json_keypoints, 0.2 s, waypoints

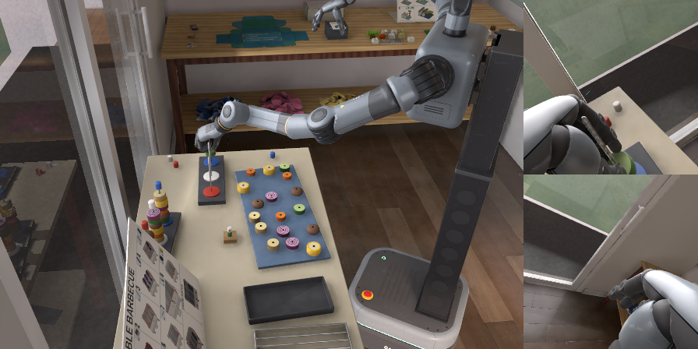R 540 -271 394, 0 0 -100, 100 0 0, 96, tips 17 -13 122, 29 106 123, 6 107 125, -18 107 121. L 780 263 92, 12 -23 -97, -89 -45 0, 14, tips 17 -31 124, 25 -62 125, 6 -61 124, -13 -40 67. Base. Camera -119 1554 1121, 37 -71 -60, -89 -46 -1
{"right": {"points": [539.6, -271.2, 513.9, 481.8, -271.1, 393.8, 597.8, -271.1, 394.0], "thumb": [16.8, -12.7, 121.9], "index": [29.1, 106.0, 123.5], "middle": [5.6, 107.0, 124.6], "ring": [-18.0, 106.8, 121.1]}, "left": {"points": [765.6, 290.8, 208.3, 765.0, 255.5, 92.3, 795.1, 270.6, 92.5], "thumb": [16.8, -31.2, 123.9], "index": [24.8, -62.0, 124.9], "middle": [5.6, -60.8, 123.9], "ring": [-13.1, -40.0, 66.9]}, "base": [0.0, 0.0, 0.000]}

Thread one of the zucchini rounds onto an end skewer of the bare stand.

{"right": {"points": [542.3, -270.5, 513.1, 484.2, -270.4, 393.1, 600.2, -270.4, 393.0]}, "left": {"points": [765.6, 291.1, 178.4, 762.8, 254.8, 62.5, 796.2, 271.6, 62.5], "thumb": [16.9, -29.2, 124.2], "index": [25.0, -62.1, 124.9], "middle": [5.6, -66.0, 126.5], "ring": [-13.1, -40.0, 67.0]}}
